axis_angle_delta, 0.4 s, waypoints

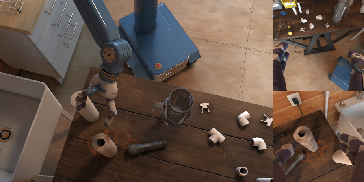R 583 -621 1204, 33 -63 -71, -91 -41 -6, 92, tips 0 -55 146, 12 54 147, -12 54 147. L 573 193 1288, 39 -57 -72, -84 -54 -3, 126, tips 0 75 145, 12 -74 147, -12 -74 147. Camera 844 -582 2066, -28 13 -95, 51 86 -3

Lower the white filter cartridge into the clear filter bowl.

right position: -9.3 -2.7 -1.2; rotation: 0.17 0.38 -0.91 25.1; thumb: 0.0 0.1 0.0; index: 0.0 0.0 0.0; middle: 0.0 0.0 0.0
left position: 0.0 0.0 0.0; rotation: -0.06 -0.17 0.98 0.1
